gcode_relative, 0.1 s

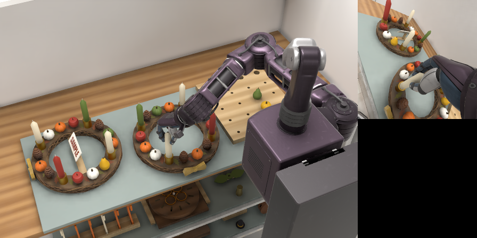R 363 188 1011, -3 2 -100, 87 50 -2, 15, tips 13 25 104, 19 52 105, 6 53 104, -8 36 47, -18 35 43. Base. Camera -514 516 2074, 64 -27 -72, -40 -92 -1

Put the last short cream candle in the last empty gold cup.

G91 G1 X0.0 Y0.0 Z-2.2 A0.0 B0.0 C0.0 S0.2
